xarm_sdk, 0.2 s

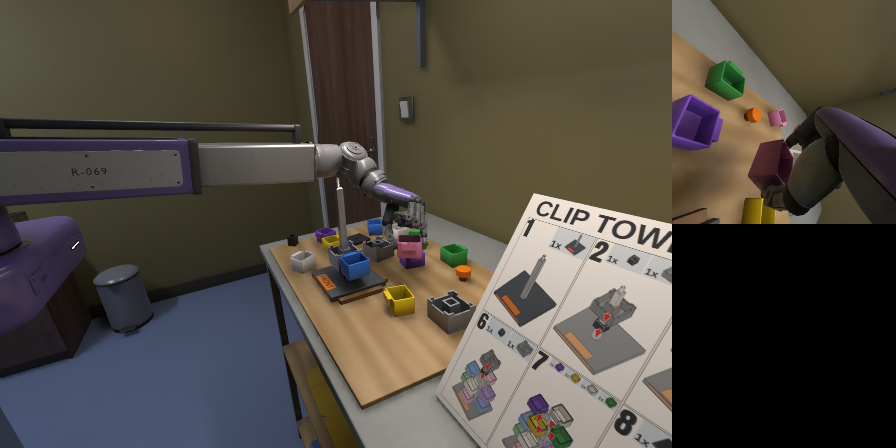R 787 -88 108, -19 -47 -86, 80 -59 15, 25, tips 15 14 122, 16 75 123, 6 33 77, -8 29 70, -16 30 61. Base. Camera 423 -634 395, 32 88 -34, 92 -37 -10
arm.set_servo_cartesian([786.8, -88.4, 108.1, 170.1, 29.1, 48.7])
arm.set_gripper_position(231)
arm.move_thumb(15.4, 13.6, 122.4)
arm.move_index(15.5, 75.1, 123.2)
arm.move_middle(6.5, 32.7, 77.0)
arm.move_ring(-8.0, 29.3, 70.0)
arm.move_little(-16.3, 30.2, 60.6)
base.move(0.0, 0.0, 0.0)

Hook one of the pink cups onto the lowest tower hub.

arm.set_servo_cartesian([766.8, -90.2, 162.9, 173.6, 27.1, 71.6])
arm.set_gripper_position(91)
arm.move_thumb(16.4, 27.7, 120.3)
arm.move_index(16.5, 63.0, 122.1)
arm.move_middle(7.0, 31.7, 73.0)
arm.move_ring(-8.0, 28.3, 66.0)
arm.move_little(-16.4, 30.3, 58.3)
